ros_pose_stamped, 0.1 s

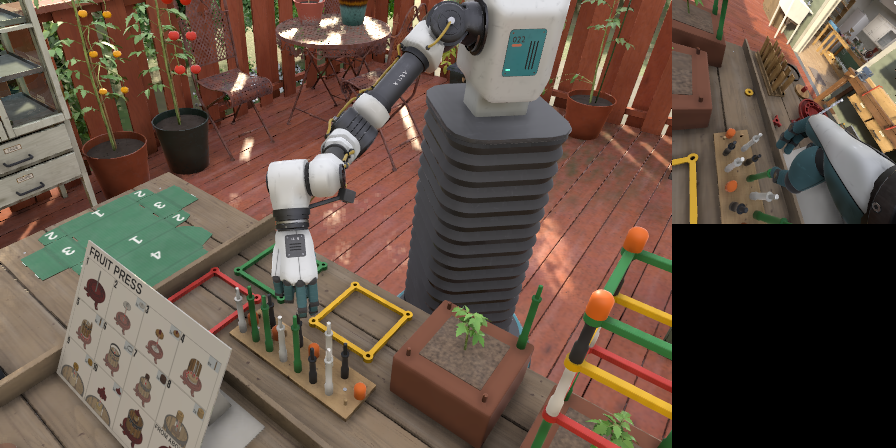R 537 -544 214, 0 0 -100, 100 2 0, 28, tips 15 25 125, 24 68 125, 6 68 125, -10 40 66, -21 39 59. Base. Camera 1189 -558 869, -80 8 -59, 10 99 0
pose: {position: {x: 0.5368, y: -0.5445, z: 0.2142}, orientation: {x: -0.699, y: -0.715, z: -0.003, w: 0.000}}
gripper: {position: 0.0277}
thumb: {thumb_x: 0.0151, thumb_y: 0.0255, thumb_z: 0.1245}
index: {index_x: 0.0242, index_y: 0.0683, index_z: 0.1253}
middle: {middle_x: 0.0059, middle_y: 0.0680, middle_z: 0.1253}
ring: {ring_x: -0.0098, ring_y: 0.0401, ring_z: 0.0658}
little: {little_x: -0.0211, little_y: 0.0390, little_z: 0.0593}
base: {forward: 0.0000, left: 0.0000, turn_left: 0.000}

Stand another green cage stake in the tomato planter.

pose: {position: {x: 0.5332, y: -0.5677, z: 0.1848}, orientation: {x: -0.707, y: -0.708, z: 0.001, w: -0.001}}
gripper: {position: 0.0279}
thumb: {thumb_x: 0.0153, thumb_y: 0.0251, thumb_z: 0.1245}
index: {index_x: 0.0242, index_y: 0.0683, index_z: 0.1254}
middle: {middle_x: 0.0059, middle_y: 0.0679, middle_z: 0.1253}
ring: {ring_x: -0.0098, ring_y: 0.0402, ring_z: 0.0658}
little: {little_x: -0.0210, little_y: 0.0391, little_z: 0.0586}
base: {forward: -0.0001, left: -0.0002, turn_left: 0.000}
